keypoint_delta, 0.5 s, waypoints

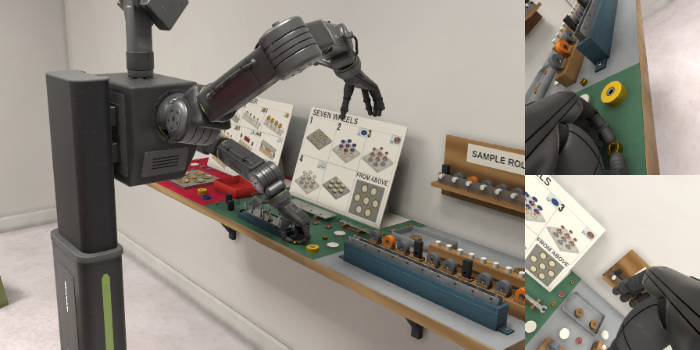R 234 272 1556, 0 100 0, 81 0 59, 81, tips 13 -10 103, 18 89 104, 3 90 105, -11 90 102, -24 88 86. L 94 643 1624, 0 100 0, -91 0 41, 5, tips 14 -25 90, 15 -49 91, 6 -36 62, -8 -34 55, -18 -33 50. Base. Camera 640, 0 27 96, 100 -1 0

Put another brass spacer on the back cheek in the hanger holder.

R500500500 L499486501506500498498500503t501496499i501503499m500500496r500500496l500500497 B500500500
